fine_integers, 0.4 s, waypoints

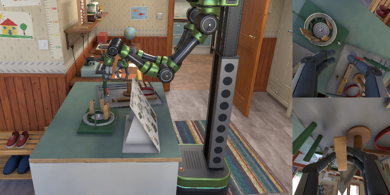R 629 -81 123, 3 59 -81, -94 -27 -23, 20, tips 0 -19 144, 12 18 147, -12 18 146. L 699 250 245, 21 1 -98, 50 -86 9, 30, tips 0 24 146, 12 -23 146, -12 -23 146. Base. Camera 416 1827 790, 1 -92 -39, -100 -2 2
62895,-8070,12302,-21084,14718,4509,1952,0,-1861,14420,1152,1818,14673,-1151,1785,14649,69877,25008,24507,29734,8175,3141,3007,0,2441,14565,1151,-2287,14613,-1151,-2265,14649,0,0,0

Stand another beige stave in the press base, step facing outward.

63938,1266,14316,-18048,12002,6700,483,0,769,13129,1151,-473,13680,-1151,-369,13760,63504,15089,22859,29361,3469,5313,2966,0,2432,14570,1152,-2299,14608,-1151,-2257,14641,-3,2,0
